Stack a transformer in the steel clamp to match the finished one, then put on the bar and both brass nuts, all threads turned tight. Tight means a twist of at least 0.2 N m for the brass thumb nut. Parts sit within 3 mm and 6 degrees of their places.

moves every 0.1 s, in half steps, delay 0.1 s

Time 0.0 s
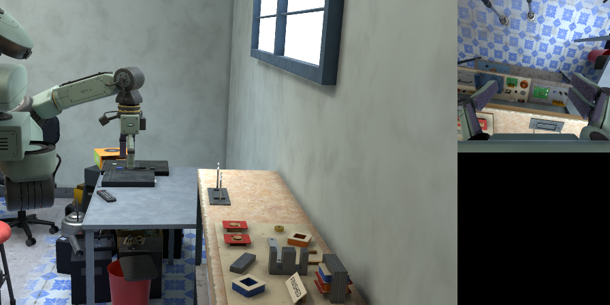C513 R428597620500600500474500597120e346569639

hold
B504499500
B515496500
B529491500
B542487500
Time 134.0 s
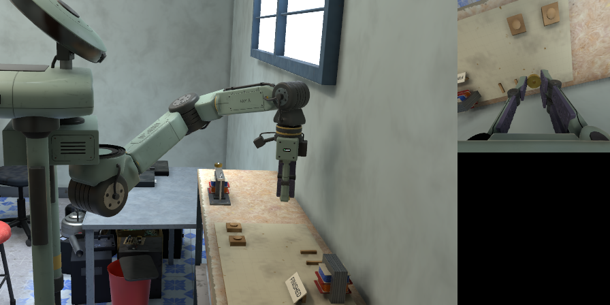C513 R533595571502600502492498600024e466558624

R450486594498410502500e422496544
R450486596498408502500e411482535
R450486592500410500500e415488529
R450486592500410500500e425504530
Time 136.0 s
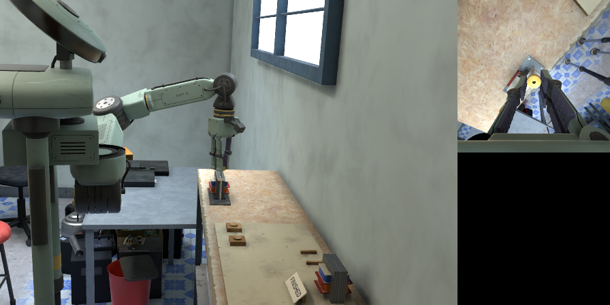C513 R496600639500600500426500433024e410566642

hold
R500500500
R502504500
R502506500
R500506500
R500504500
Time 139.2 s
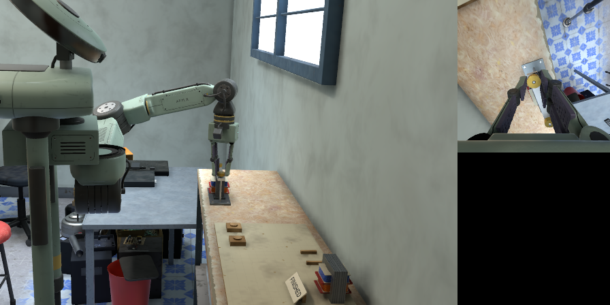C513 R497604639500600500410500543024e410570643

R498500500500612500500e500502500
R498500500500610500500e498500500
R498500502500610500500e500500500
R498500502500608500500e500498500
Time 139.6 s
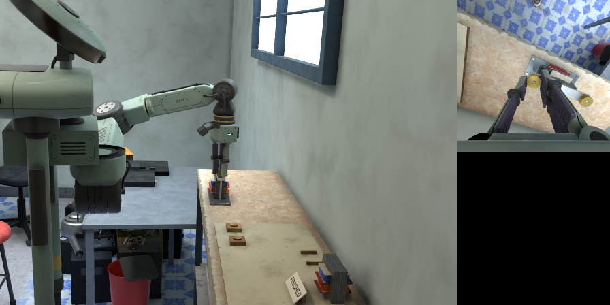C513 R497604639500600500481500598024e410570643

R498500502500610500500e500502500
R500500502500610500500e500500500
R500500502500610500500e502500500
R500500502500608500500e500498500
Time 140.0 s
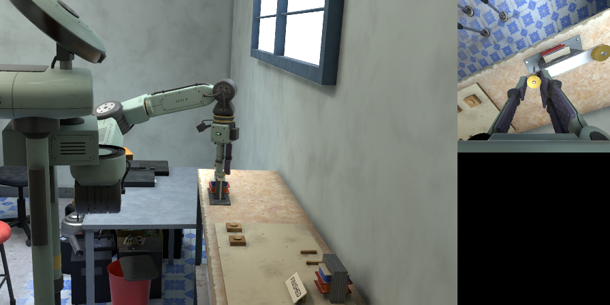C513 R496604639500600500560500580024e410570643

R500500502500610500500e500502500
R500500502500610500500e498500500
R500500502500610500500e500500500
R500500502500610500500e498498500
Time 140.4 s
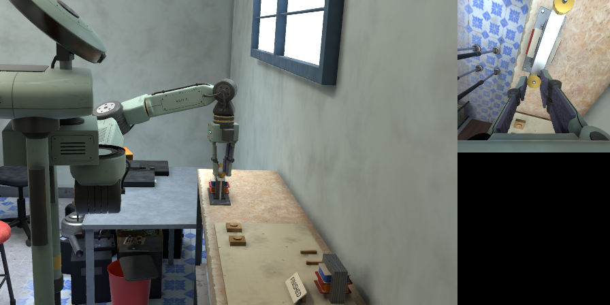C513 R496604639500600500600500509024e410570643

R500500502500610500500e500502500
R500500502500610500500e498500500
R500500502500610500500e500500500
R500500502500606498500e502510504
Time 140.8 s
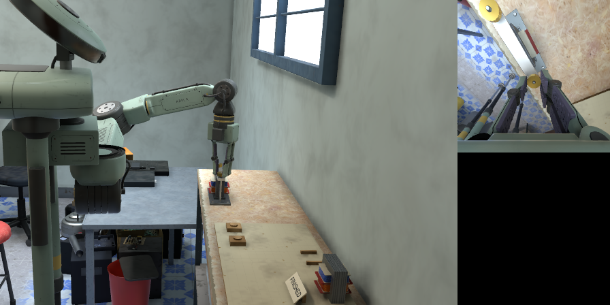C513 R496604639499600500580500441024e411570643

R500500502500592498500e498500500
R500500500500574500500e498496498
R500500500500548500500
R500500500500526500500
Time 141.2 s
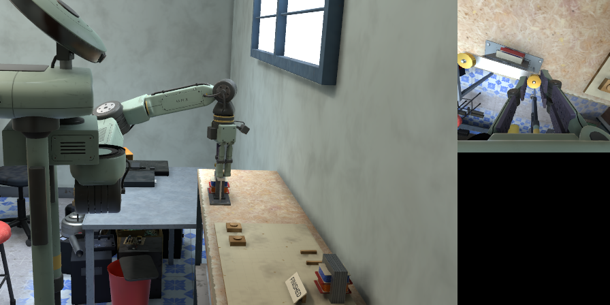C513 R496605639500600500527500404024e411571643

hold
hold
R500500500500494500510
R500500500500482500507
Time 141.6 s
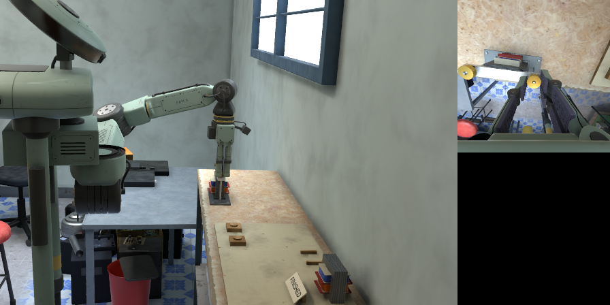C513 R496605639500600500523500403024e411572644

R500500500500460500500e493482493
R500500500500436500500
R498500500500412500500e489464485
R500502500500396500500
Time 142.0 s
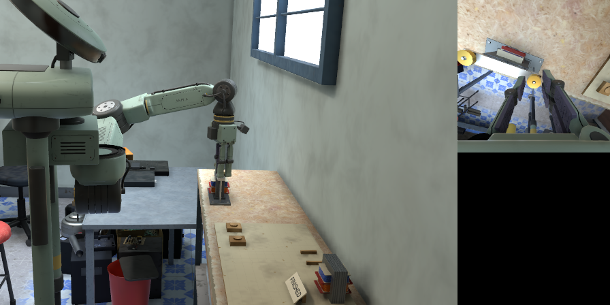C513 R496605639500600500557500418031e409567642

R500500500500390500500e497486494
R500500500500388500500e502504502
R500500500500388500500e502502500
R500500498500390500500e504506502
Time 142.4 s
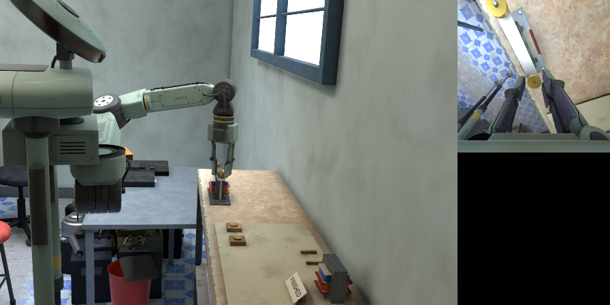C513 R496605639500600500599500487031e409565641

R500498500500388500500
R500500500500386500500e502498500
R500500500500386500500e502498500
R502500500500388500500e504504502
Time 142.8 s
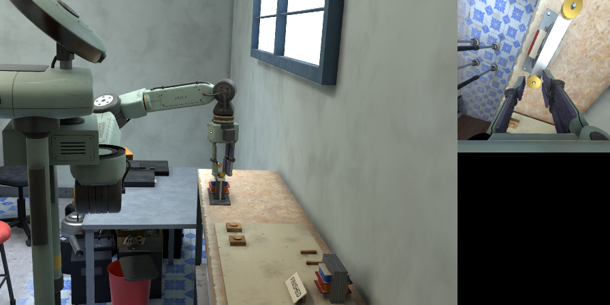C513 R496605639500600500568500574031e409565641

R500500500500386500500
R500500500500390500500e500498498
R500500500500386500500e502504502
R502500500500384500500e502502502
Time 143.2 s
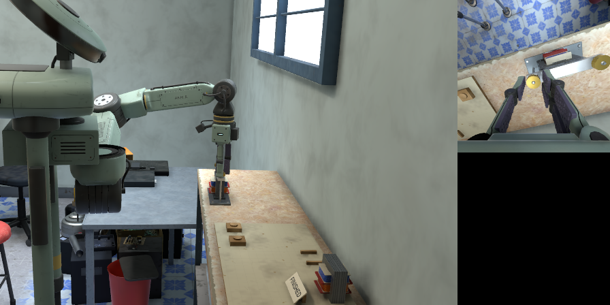C513 R496605639500600500499500600031e409565641

R500500500500388500500e504506502
R500500500500388500500
R500500500500388500500e500500500
R500500500500388500500
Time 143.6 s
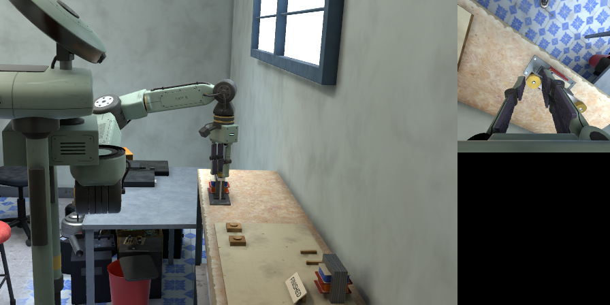C513 R496604639500600500417500556031e409565641

R500500500500388500500e502504502
R500500500500386500500e502506502
R500500500500386500500e500506502
R500500502500390500500
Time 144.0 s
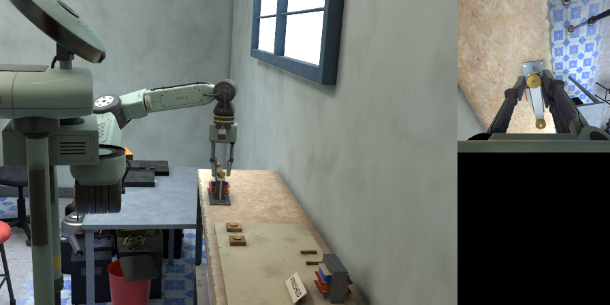C513 R496605639500600500403500475031e409565641

R500500500500404500500e500502502
R500500500500426500491
R500500500500450500500
R500500500500474500500
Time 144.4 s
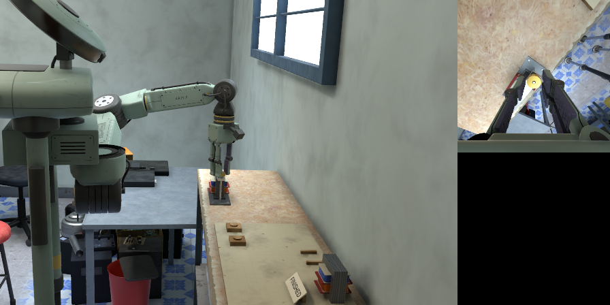C513 R497605639500600500431500428028e409564640

R500500500500496500500
R500500500500516500500
R500500500500540500500
R500500500500564500500
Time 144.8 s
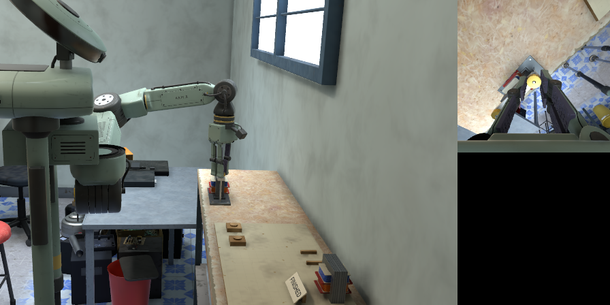C513 R496605639500600500426500433024e409565641

R500500500500588500500
R500500500500604500500e503516506
R500500500498614500500e500506502
R500500500500614500500e498500500
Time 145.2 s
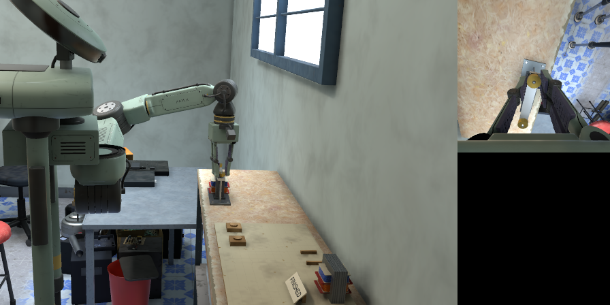C513 R497605639500600500400500502024e410570643

R500500500500614500500e500504502
R498500500500614500500e500500500
R498500500500612500500e500502500
R498500500500614500500e498492496
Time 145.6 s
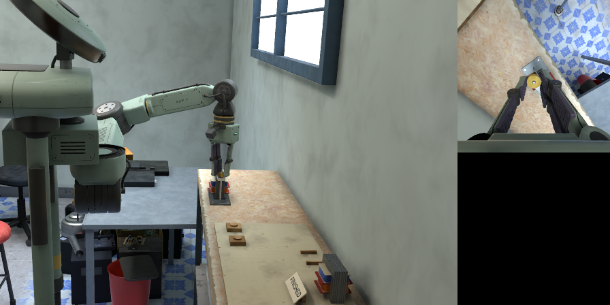C513 R497605639500600500437500577024e410570643

R498500502500612500500e500500500
R498500502500612500500e500498500
R498500502500614500500e502504502
R498500502500612500500e500496498
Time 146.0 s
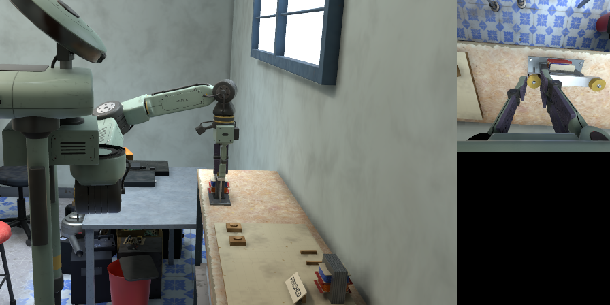C513 R497605639500600500517500599024e410570643

R500500502500612500500e502506502
R500500502502612500500e500498500
R500500502502612500500e502500500
R500500502500614500500e500496498
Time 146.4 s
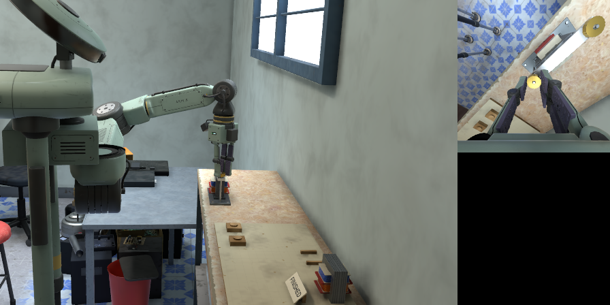C513 R496605639500600500585500553024e410570643

R500500502500616500500e500500500
R500500502500612500500e498494498
R500500502500614500500e500502500
R500500502500614498500e498496498
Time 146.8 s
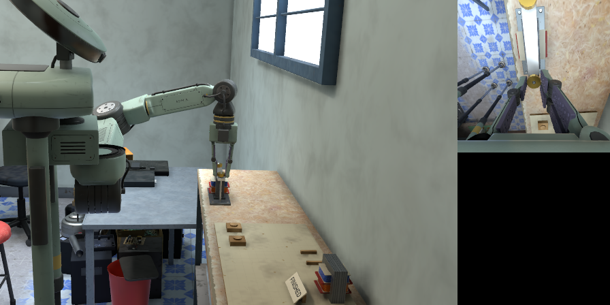C513 R496605639499600500598500479024e410570643

R500500502500612498500e500504502
R500500500500610500500e500498500
R500500500500598500500e502504502
R500500500500576500500
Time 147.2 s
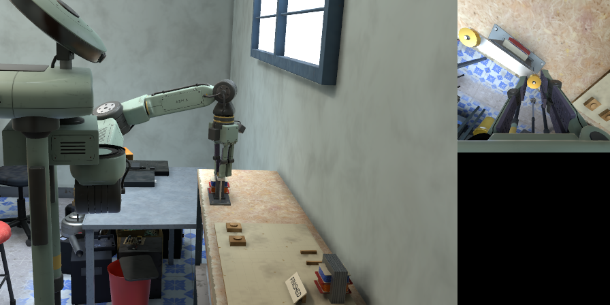C513 R496605639500600500544500410024e410570643

R500500500500552500500e505518506
R500500500500528500500
R500500500500512500500
hold
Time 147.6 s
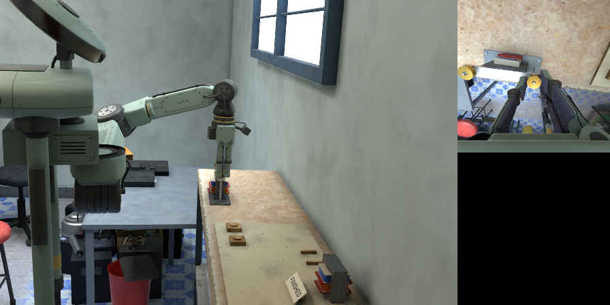C513 R497605639500600500519500402024e411573644

hold
R500500502500492500507
R500500502500482500500
R500500500500460500500e493482493
